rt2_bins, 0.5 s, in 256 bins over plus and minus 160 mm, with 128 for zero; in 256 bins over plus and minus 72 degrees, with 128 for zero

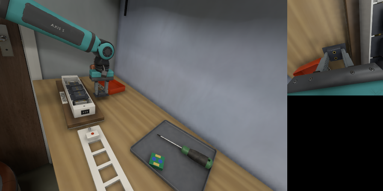R 681 216 44, 0 0 -100, -98 -20 0, 39. Camera 584 -435 389, 43 78 -45, 90 -39 19

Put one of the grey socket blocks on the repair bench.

0 128 128 118 128 128 128 178
